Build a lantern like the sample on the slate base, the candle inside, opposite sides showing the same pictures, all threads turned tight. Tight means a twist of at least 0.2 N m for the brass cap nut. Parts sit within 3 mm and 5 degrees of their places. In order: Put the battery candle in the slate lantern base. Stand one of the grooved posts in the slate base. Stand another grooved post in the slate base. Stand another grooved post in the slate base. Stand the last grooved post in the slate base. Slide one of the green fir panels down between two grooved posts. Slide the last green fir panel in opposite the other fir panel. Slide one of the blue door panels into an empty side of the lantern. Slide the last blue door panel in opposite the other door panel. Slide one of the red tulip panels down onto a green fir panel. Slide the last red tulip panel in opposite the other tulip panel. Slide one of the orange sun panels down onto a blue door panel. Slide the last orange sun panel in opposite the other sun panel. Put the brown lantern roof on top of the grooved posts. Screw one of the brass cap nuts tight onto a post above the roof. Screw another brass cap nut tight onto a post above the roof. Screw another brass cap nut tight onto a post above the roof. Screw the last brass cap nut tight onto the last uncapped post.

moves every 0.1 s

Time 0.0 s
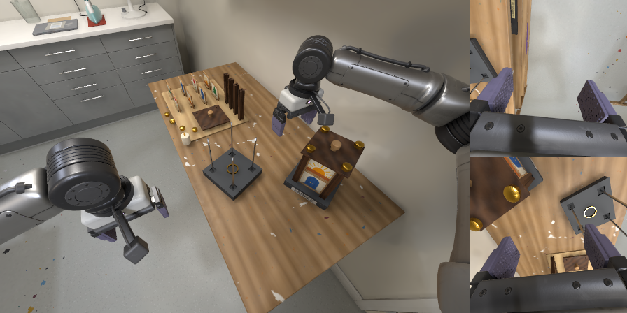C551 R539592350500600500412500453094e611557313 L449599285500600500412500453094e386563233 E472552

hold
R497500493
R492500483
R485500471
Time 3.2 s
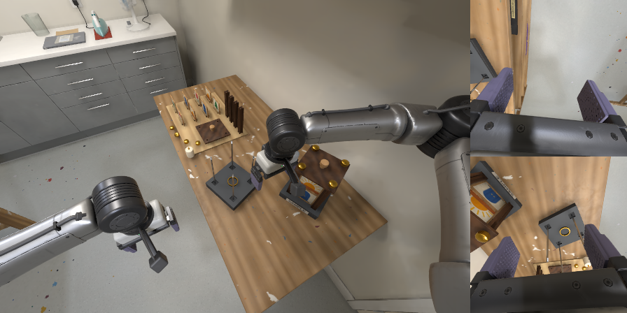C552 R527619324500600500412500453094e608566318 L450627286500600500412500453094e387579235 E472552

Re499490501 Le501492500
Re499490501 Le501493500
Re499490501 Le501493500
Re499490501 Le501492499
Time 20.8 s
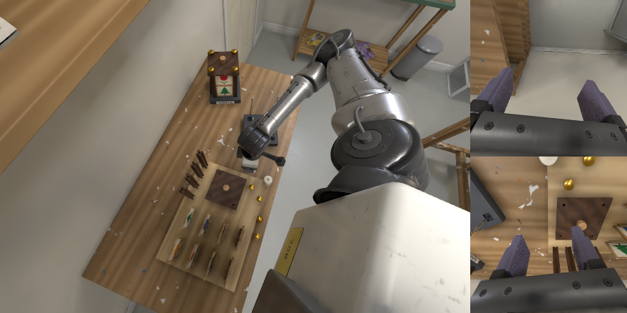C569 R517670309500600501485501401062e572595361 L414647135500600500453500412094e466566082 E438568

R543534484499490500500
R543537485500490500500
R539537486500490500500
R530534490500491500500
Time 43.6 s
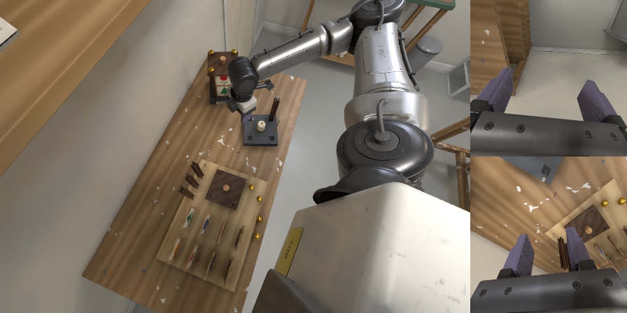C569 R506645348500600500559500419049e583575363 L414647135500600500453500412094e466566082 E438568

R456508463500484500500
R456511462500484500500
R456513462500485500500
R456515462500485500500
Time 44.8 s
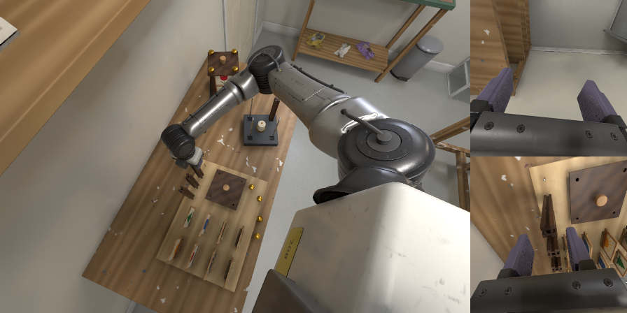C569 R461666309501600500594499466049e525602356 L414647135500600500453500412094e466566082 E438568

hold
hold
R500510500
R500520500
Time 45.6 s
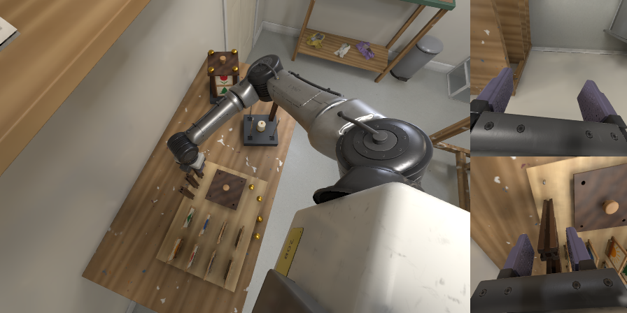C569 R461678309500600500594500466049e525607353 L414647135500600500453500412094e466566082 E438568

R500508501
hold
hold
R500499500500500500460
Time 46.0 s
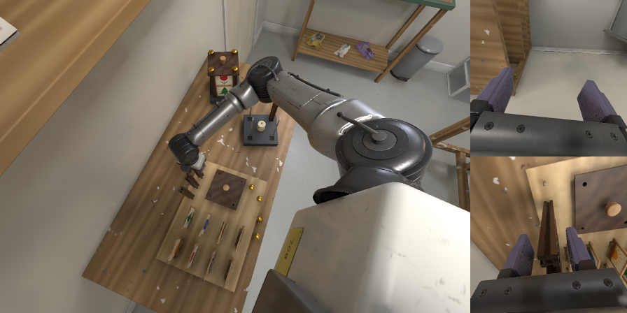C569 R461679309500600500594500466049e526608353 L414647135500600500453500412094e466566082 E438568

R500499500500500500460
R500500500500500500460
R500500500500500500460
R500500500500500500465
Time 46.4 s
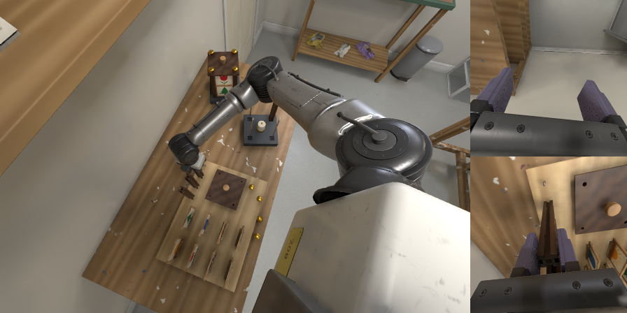C569 R461679309500600500594500466022e526608353 L414647135500600500453500412094e466566082 E438568

hold
hold
hold
hold
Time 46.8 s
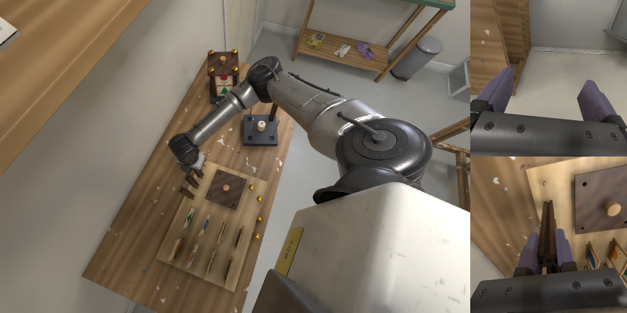C569 R461679309500600500594500466022e526608353 L414647135500600500453500412094e466566082 E438568

hold
R500487500
R500473500e499485507
R500466502
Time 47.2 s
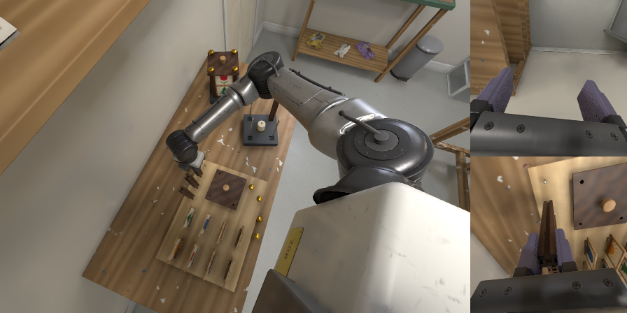C569 R461672309500600500594501466022e526605354 L414647135500600500453500412094e466566082 E438568

R503467505
R511466515500498500500
R520466527500496500500
R525468536500494500500
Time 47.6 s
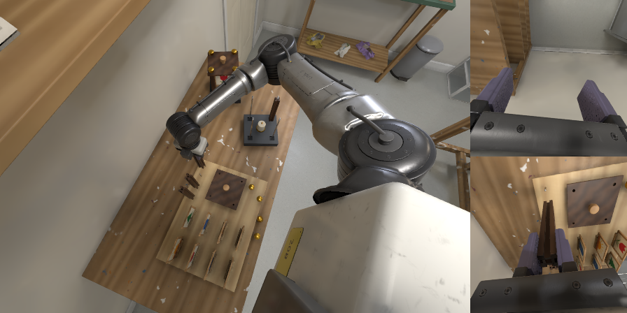C569 R465660315499600500595501469022e532597360 L414647135500600500453500412094e466566082 E438568

R528470539500494499500
R529472541500495499500
R530473542500495500500
R530474542500495500500
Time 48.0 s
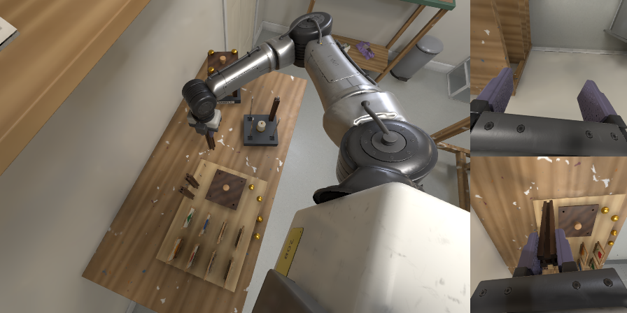C569 R477648332500600500597501476022e550586365 L414647135500600500453500412094e466566082 E438568

R530476542500495500500
R530477543500495500500
R531477543500495499500
R531477544500495499500
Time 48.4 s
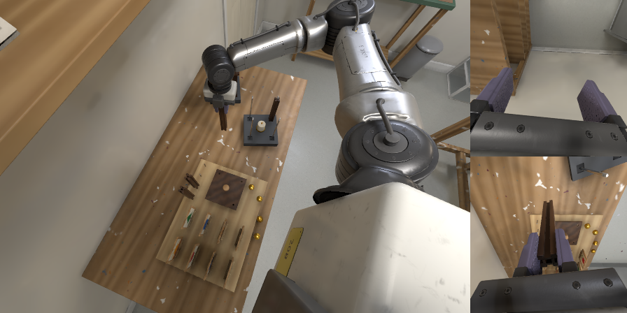C569 R492637352500600500599500485022e569578366 L414647135500600500453500412094e466566082 E438568

R531479544500494500500
R531480544500495500500
R531480544500495500500
R531482544500495500500
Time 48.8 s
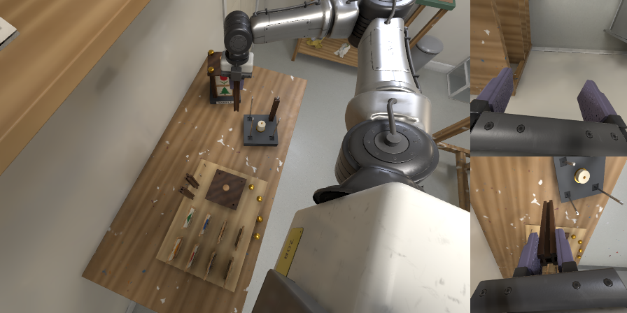C569 R505628370500600499600500492022e584571363 L414647135500600500453500412094e466566082 E438568

R531485543501495500500
R526491536501496500500
R519496527500497500500
R510500515500498500500
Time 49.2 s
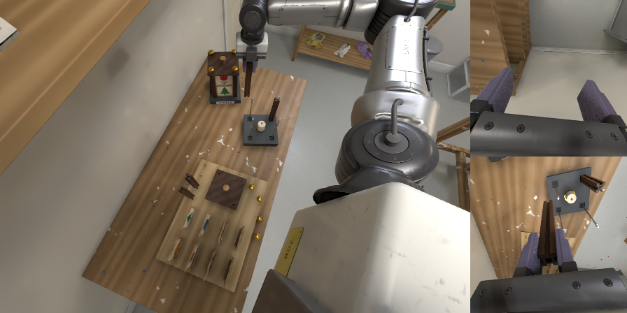C569 R514625383500600500600500497022e592568360 L414647135500600500453500412094e466566082 E438568

hold
hold
hold
hold
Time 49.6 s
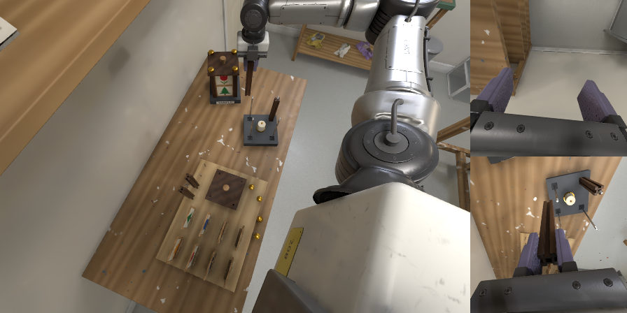C569 R515625384500600500600500498022e592568360 L414647135500600500453500412094e466566082 E438568

R507501500
R514502500
R516504500
R511505499
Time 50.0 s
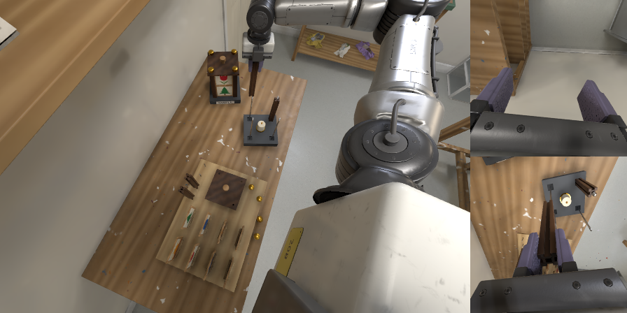C569 R519626384499600500600501498022e596566358 L414647135500600500453500412094e466566082 E438568

R506506500
R502505500
R500505500
R499506500
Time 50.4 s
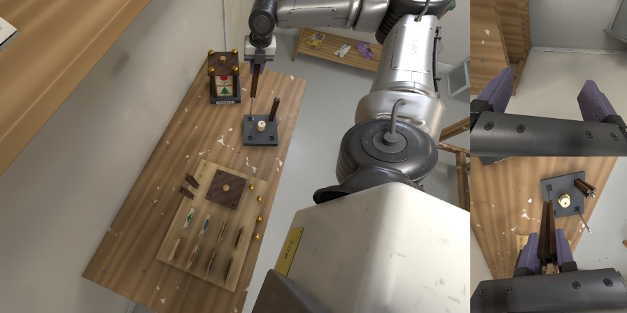C569 R521628384500600500600500498022e597566358 L414647135500600500453500412094e466566082 E438568

hold
hold
hold
R498502501500500499500
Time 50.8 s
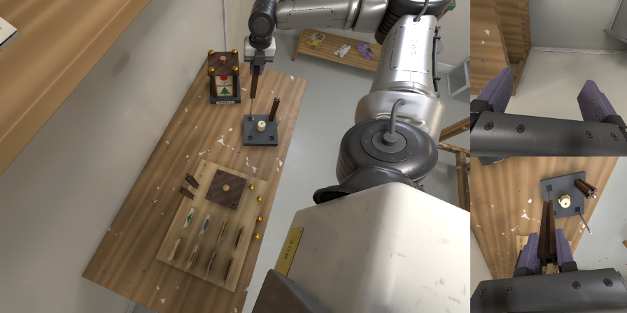C569 R520629384500600500600500498022e596566358 L414647135500600500453500412094e466566082 E438568

R497505502499500498500
R497508502
R499510501
R501514499501500501500
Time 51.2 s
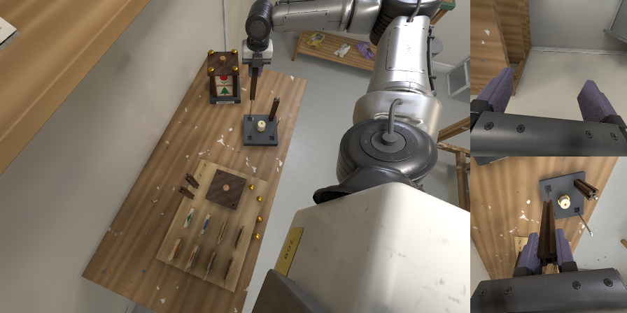C569 R520633384502600499600498498022e594568359 L414647135500600500453500412094e466566082 E438568

R502519497502500502500
R502528498
R501537499
R500544500
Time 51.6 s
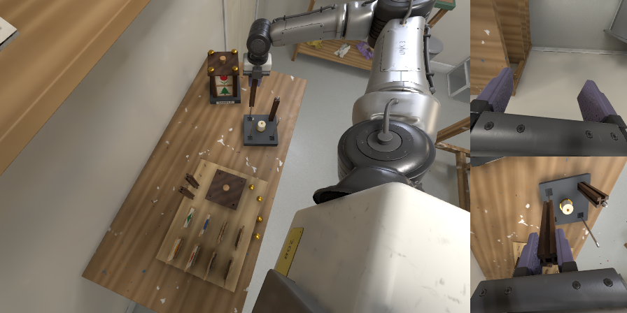C569 R520646384500600500600500498022e593569359 L414647135500600500453500412094e466566082 E438568

R500547500
R500548499
R500545499
R500538500e485510505
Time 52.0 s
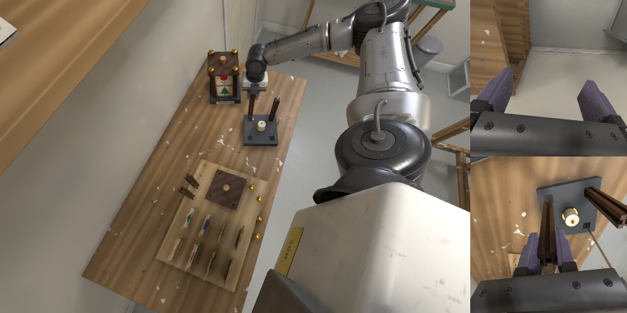C569 R520665384500600500600500498022e587575361 L414647135500600500453500412094e466566082 E438568

R500530500
R499521501
R499516501
R499511501
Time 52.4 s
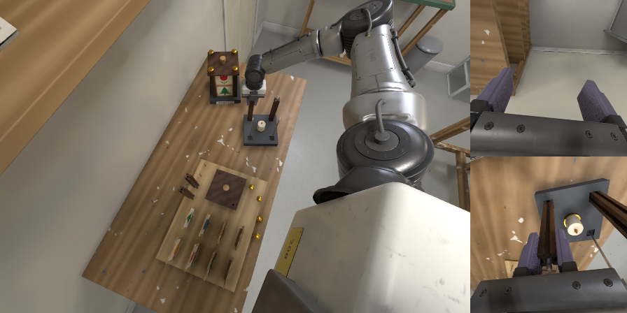C569 R520674384500600500600500498022e582578363 L414647135500600500453500412094e466566082 E438568

R499507500
R499504500
hold
hold
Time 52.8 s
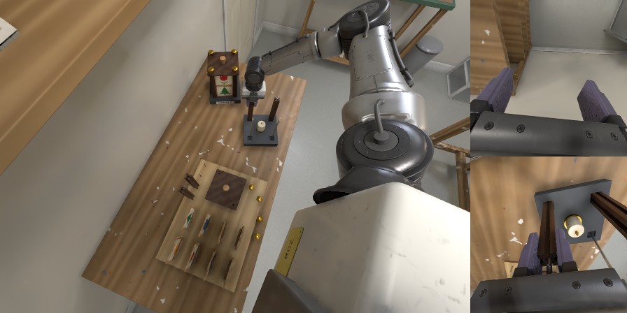C569 R520675384500600500600500498022e581579363 L414647135500600500453500412094e466566082 E438568

R499501500501500501517
hold
hold
R499501500500500500500
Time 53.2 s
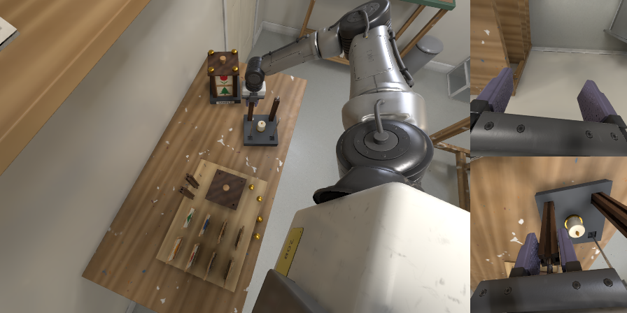C569 R520675384500600500600500498032e581579363 L414647135500600500453500412094e466566082 E438568

hold
hold
hold
hold
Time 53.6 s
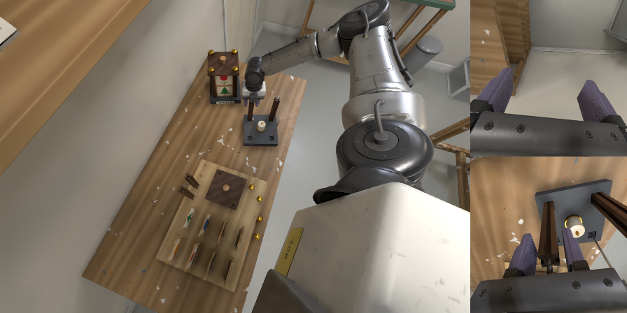C569 R520676384500600500600500498039e581579363 L414647135500600500453500412094e466566082 E438568

R499485499500501500510
R497470497500502500500
R494457493500503500500
R490453485500504500500
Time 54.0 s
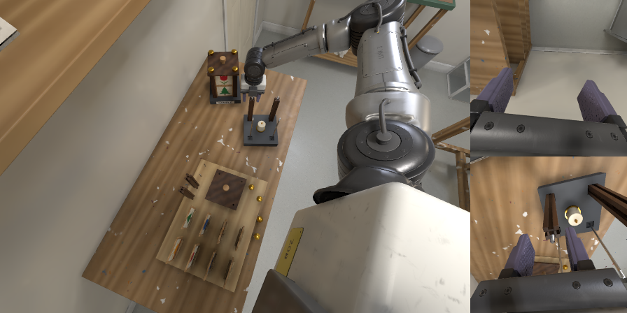C569 R518662382500600501600500495049e585575362 L414647135500600500453500412094e466566082 E438568

R483455476500505500500
R477461469500505500500
R472470462499504500500
R470477458499504500500
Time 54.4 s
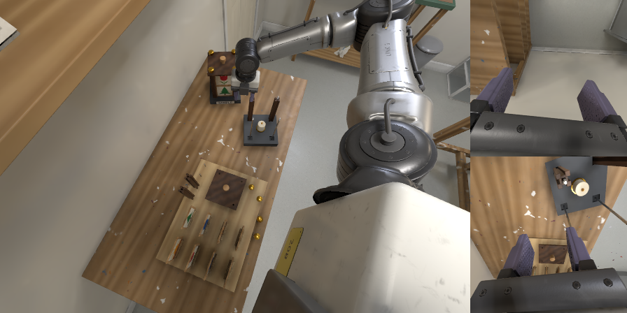C569 R510648370499600501599501489049e586573362 L414647135500600500453500412094e466566082 E438568

R468485456499504500500
R467490455500504500500
R467496455500504499500e464510508
R467500454500504500500e460510507
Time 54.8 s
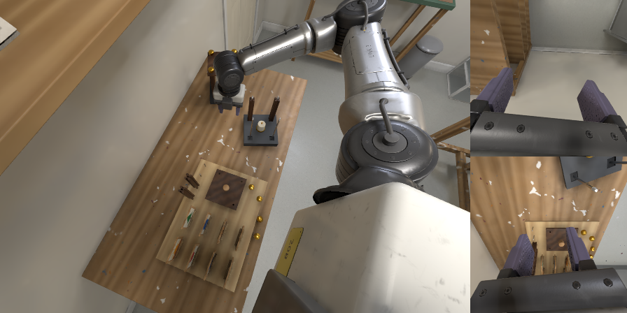C569 R495644350500600501598500482049e575576365 L414647135500600500453500412094e466566082 E438568

R467503454499504500500
R468506454499504500500
R467509455500504500500
R467511455500504500500
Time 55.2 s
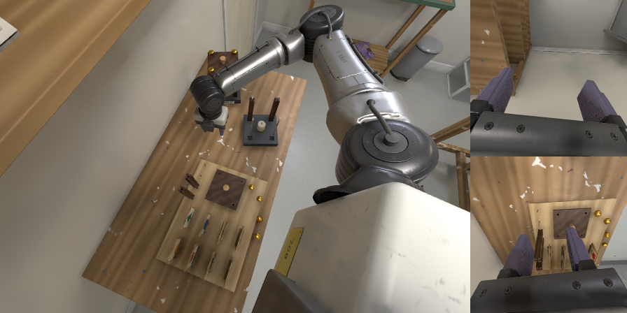C569 R481647331500600501597500477049e556583366 L414647135500600500453500412094e466566082 E438568

R467514455499504500500
R469516456499504500500
R469518457500504500500e450519486
R469520457500504500500
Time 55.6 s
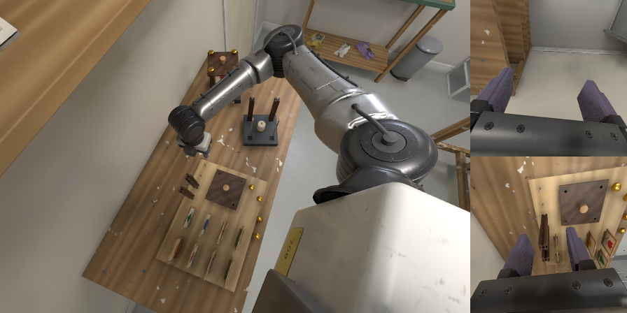C569 R468654313500600500596500471049e535592362 L414647135500600500453500412094e466566082 E438568

R469523458500504500500
R473526461500504500500
R479526470500504500500
R486522481
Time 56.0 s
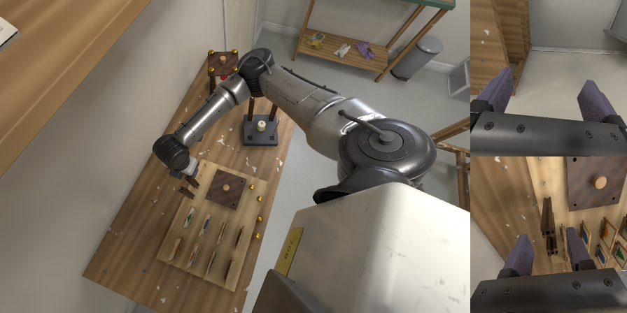C569 R458664298501600500594499465049e518601353 L414647135500600500453500412094e466566083 E438568

R493513491500501501500
R498505497
hold
hold
